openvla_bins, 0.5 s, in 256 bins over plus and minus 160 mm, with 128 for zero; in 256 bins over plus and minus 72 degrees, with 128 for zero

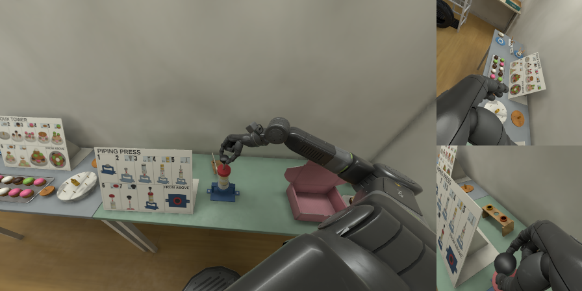R 27 48 580, -49 81 32, -53 -57 63, 18, tips 15 24 124, 15 70 125, 6 45 63, -11 43 56, -22 42 51. L -502 -42 257, -7 -29 96, 96 -29 -2, 96, tips 15 12 123, 21 -106 124, 4 -106 125, -13 -107 122, -28 -104 102. Base. Head -28 42. Camera 684, 0 -74 -67

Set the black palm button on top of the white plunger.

128 128 128 128 128 128 76 128 120 128 129 135 128 128 127 132 128 126 131 128 127 131 128 128 128 128 128 128 255 128 128 128 128 128 128 128 128 128 128 128 128 128 128 128 128 128 128 128 128
